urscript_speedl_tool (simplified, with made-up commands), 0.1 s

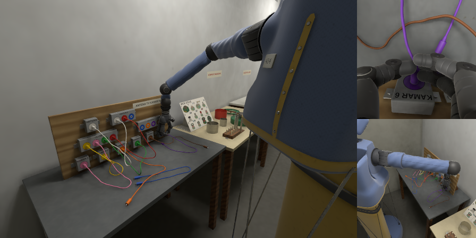R -107 552 1277, -5 100 4, -63 0 -77, 0, tips 0 -11 159, 15 4 159, -15 12 161. Base. Camera 610, 0 31 95, 100 0 0

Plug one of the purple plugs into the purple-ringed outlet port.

speedl(in_tool([0.000, 0.000, 0.000, 0.00, 0.00, 0.00]), a=5)
rq_move(255)
set_thumb([0.000, -0.060, 0.036])
set_index([0.000, 0.057, 0.026])
set_middle([0.000, 0.054, 0.025])
set_base([0.000, 0.000, 0.00])
